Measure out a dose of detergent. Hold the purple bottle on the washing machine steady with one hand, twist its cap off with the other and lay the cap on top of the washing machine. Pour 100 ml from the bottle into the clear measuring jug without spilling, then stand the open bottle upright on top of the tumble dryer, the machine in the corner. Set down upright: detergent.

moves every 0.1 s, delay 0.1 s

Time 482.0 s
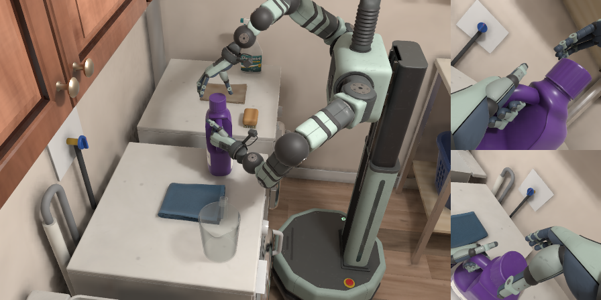C540 R491690550502600490400501491080t512491604i518588605m504588605r489588602e553637611 L492718549490486598599506511000t556420567i518471556m505473548r491475544e543682471

hold
hold
hold
hold
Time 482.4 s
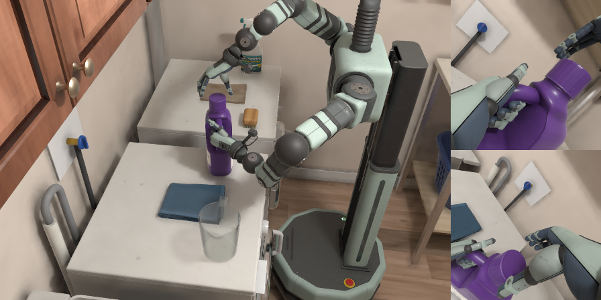C540 R491690551501600497400501495080t512491604i518588605m504588605r489588602e554637606 L492718550490486599599506511000t556420567i518471556m505473548r491475544e543682471

hold
R504505500500498501500
R505510501500496501500t500502501i500498501m500498500r500499500
R505515502499496500500t500504501i500496501m500499500r500498500
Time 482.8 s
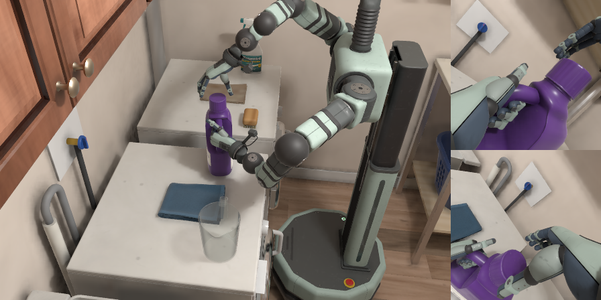C540 R491691550501600497400500494080t512491604i518588605m504588605r489588602e554637607 L492718549490486598599506511000t556420566i518471556m505473548r491475544e543682471

R504518502t500512502i500491502m500497500r500497500
R503515501500499500500t500502500i500499500m500499500r500498500
R503509500t500512502i500496501m500496500r500495500
R502504500t500497499i500502499m500499500r500499500
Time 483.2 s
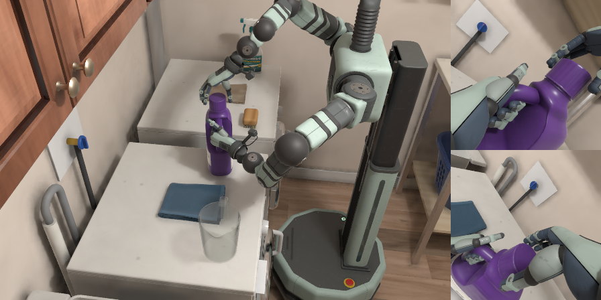C540 R492698550501600496401500490072t513499605i518581606m504585605r489585602e552639610 L492718550490486598599506511000t556420567i518471556m505473548r491475544e543682471

R502501501t500501499i500497499m500496500r500497500
Rm500495500r500495500
Rt500502499i500497499r500495500
Rt500504500i500495500m500495500r500495500
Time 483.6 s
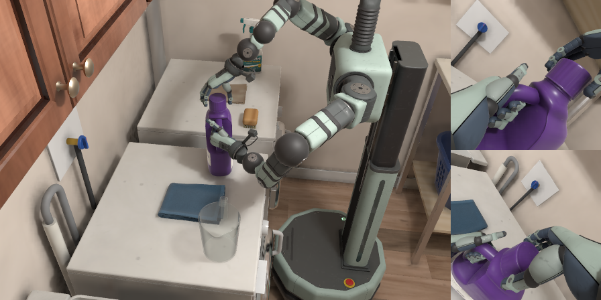C540 R492699550501600496401500490068t513500605i518580605m504581605r490581602e551640611 L492718549490486598599506511000t556420567i518471556m505473548r491475544e543682471

Rt500505500i500494500m500495500r500495500
Rt500506500i500493500m500495500r500495500
Rt500505500i500494500m500495500r500495500
Rt500505500i500494500m500495500r500495500
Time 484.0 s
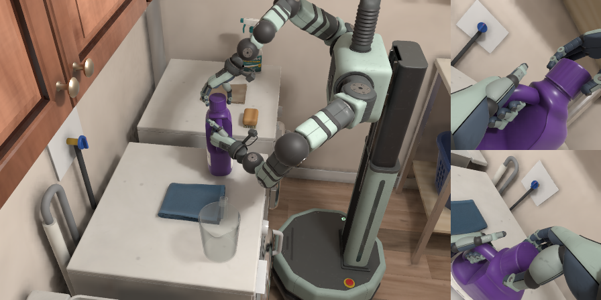C540 R492699550501600496401500490057t513505604i518573605m504575605r490575602e551640611 L492718549490486598599506511000t556420567i518471556m505473548r491475544e543682471

Rt499500500i500499500m500495500r500495500
Rt500513500i500493500m500497500r500495500
Rt502536492i500481497m500491498
Rt505553479i499470493m500485497
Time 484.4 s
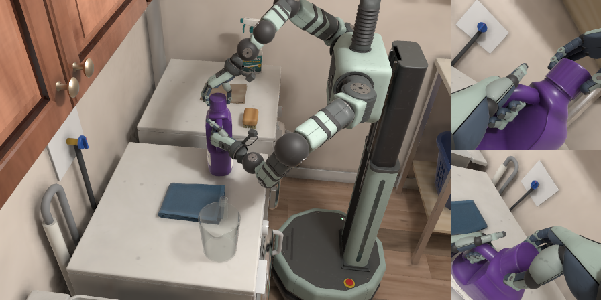C540 R492699550501600496401500490052t513506605i518570605m504572605r490569602e551640611 L492718549490486598599506511000t556420567i518471556m505473548r491475544e543682471

R501499501500499500500t506553476i499468491m500483496r500491499
R501499501500495500500t506553474i499466489m500479495
R502499502500490500500r501490498
R502499502500482500500i498466489r501490498
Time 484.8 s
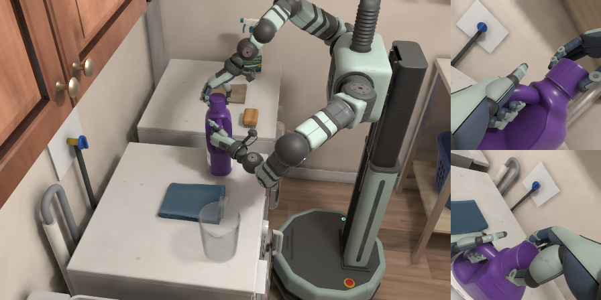C540 R492699550501600497401501487047t515511605i519568605m503572605r489568602e551640611 L492718549490486598599506511000t556420567i518471556m505473548r491475544e543682471

R503499501500474500500t503552474m501479495
R503499502500466500500
R503499502500460500500
R503499502500458500500t501552473r502491499
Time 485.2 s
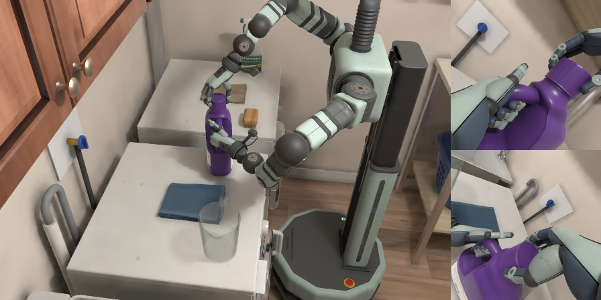C540 R493699550502600497412501453046t517511605i518568605m503571605r488567602e549640621 L492718549490486598599506511000t556420567i518471556m505473548r491475544e543682471

R503499501500458500500
R503500501500457500500
R503500502500457500500t500553474
R502500502500457500500
